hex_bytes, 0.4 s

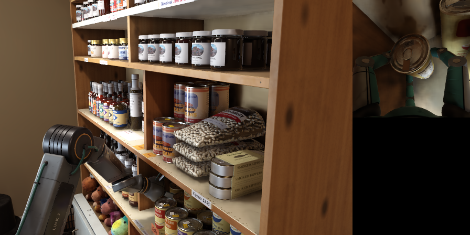R 1 561 1156, 74 45 50, -4 77 -63, 74, tips 0 -42 145, 45 26 147, -37 16 146. Camera 622, 0 21 98, 100 0 0

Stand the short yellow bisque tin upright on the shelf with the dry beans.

8337AC7868008008009708007BE81E85C8098237FF84C811
